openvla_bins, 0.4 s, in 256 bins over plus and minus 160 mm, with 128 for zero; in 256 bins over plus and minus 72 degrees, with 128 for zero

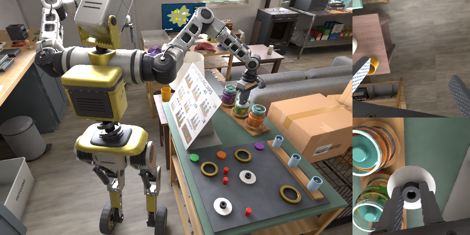R 341 -83 1044, 0 79 62, -78 38 -49, 23. L -305 -437 1154, -1 78 62, -99 -7 8, 110. Base. Camera 1530, 1 -78 -62

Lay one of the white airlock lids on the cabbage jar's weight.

121 66 189 128 128 128 0 128 128 128 128 128 128 255 128 128 128
